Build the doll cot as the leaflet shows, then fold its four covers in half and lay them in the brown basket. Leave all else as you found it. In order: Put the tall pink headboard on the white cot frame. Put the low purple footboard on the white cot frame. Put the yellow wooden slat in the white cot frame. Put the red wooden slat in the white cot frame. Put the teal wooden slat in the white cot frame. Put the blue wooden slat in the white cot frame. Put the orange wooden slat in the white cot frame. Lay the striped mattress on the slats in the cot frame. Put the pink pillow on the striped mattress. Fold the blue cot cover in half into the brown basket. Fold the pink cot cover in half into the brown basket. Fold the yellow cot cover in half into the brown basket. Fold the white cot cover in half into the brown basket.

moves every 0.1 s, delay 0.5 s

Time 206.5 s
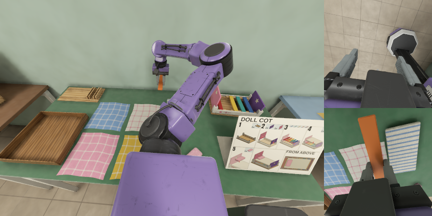C548 R501622408500600500600500492027e543549339 L437590114500600500508500600094e506574096 E414548

B465500502
B470500501
B476500501
B482500501
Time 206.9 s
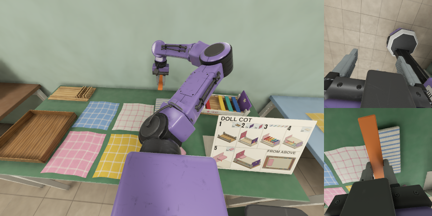C548 R501622408500600500600500492027e546549339 L437589114500600500508500600094e509574096 E414548

B488500500
B493500500
B498500496
B500500485
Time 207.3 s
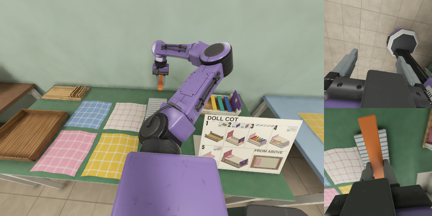C548 R501622408500600500600500492027e544549339 L437589114500600500508500600094e508574096 E414548

B501500469
R501500500 L499500501 B500500453
R503500500 B500500441
B500500433
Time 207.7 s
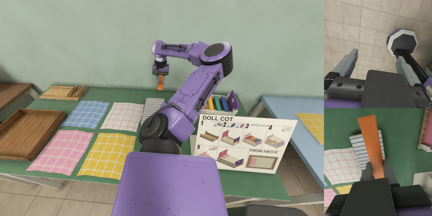C548 R501622408500600500600500492027e546549339 L437589114500600500508500600094e509574096 E414548

B500500430
L499500500 B500500429
B500500432
B500500440
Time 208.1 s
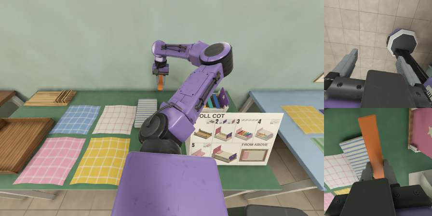C548 R501622408500600501600500492027e544549340 L437590114500600500508500600094e512574096 E414548

B500500452
B500500465
R499499500 L501500499 B500500481
hold
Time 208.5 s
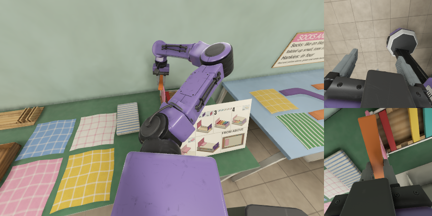C548 R501622407500600500600500492027e544549339 L437590114500600500508500600094e513574095 E414548

R498500500 L501500498
hold
R499500500
hold
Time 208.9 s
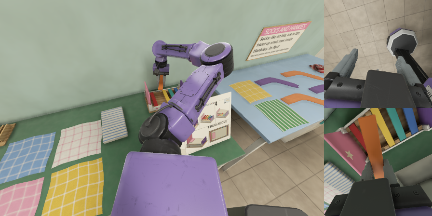C548 R501622407500600500600500492027e546549338 L437589114500600500508500600094e509574095 E414548

hold
R499513504500493500500
R497526509500486500500
R496536513500481500500
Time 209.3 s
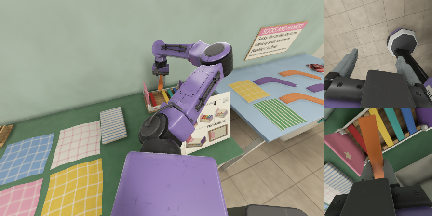C548 R501622408500600500600500492027e546549339 L438589114500600500508500600094e509574096 E414548

R496538515500480500500
R496538514500480500500
R496537512500481500500
R497536508501486500500
R499535504
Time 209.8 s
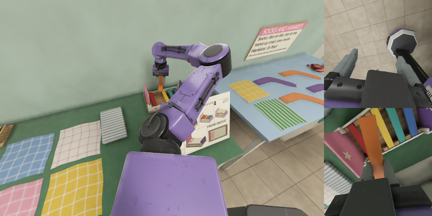C548 R501625409500600500600500499027e546551341 L437590114500600500508500600094e509574096 E414548

R500534501e497516506
R500533500e496514506
R500533500
R500531500
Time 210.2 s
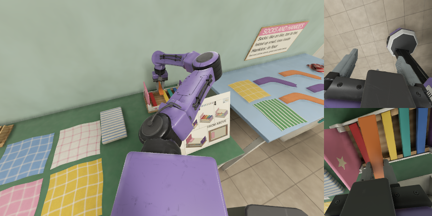C548 R499639413500600499597501523027e543559346 L438589114500600500508500600094e509574095 E414548

R500522500
hold
hold
hold
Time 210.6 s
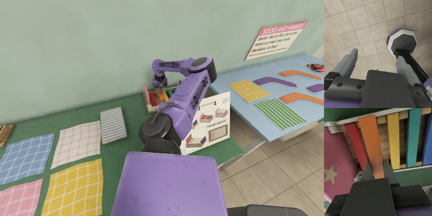C548 R499651415500600500596500529027e541565349 L438589114500600500508500600094e509574096 E414548

hold
hold
R500502501
R500504501
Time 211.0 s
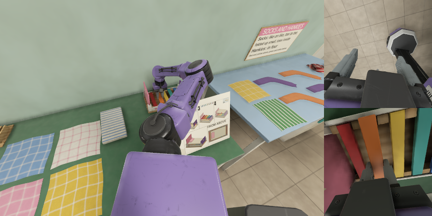C548 R499659414500600500596500529027e539567350 L438590114500600500508500600094e509574095 E414548

R500507501
R500509500
R500510500
R500509500
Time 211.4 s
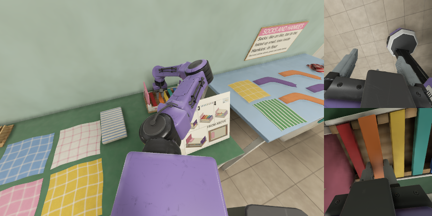C548 R499659415500600500596500529027e539567350 L438590114500600500508500600094e509574096 E414548

R500508500
R500507500
R500506500
R500505500
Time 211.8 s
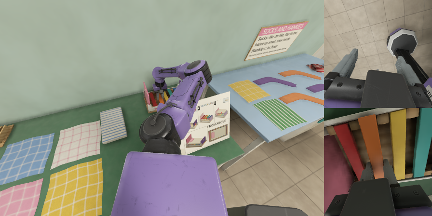C548 R499662415500600500596500529027e538568351 L438590114500600500508500600094e509574096 E414548

hold
hold
R500501500
hold
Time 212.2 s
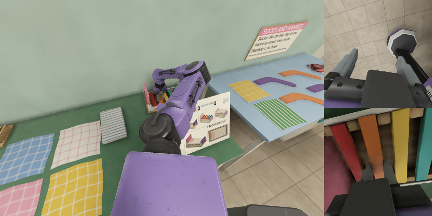C548 R499664415500600500596500529027e537569352 L438590114500600500508500600094e509574096 E414548

hold
R500500500500500500510
R500499500500500500507
hold
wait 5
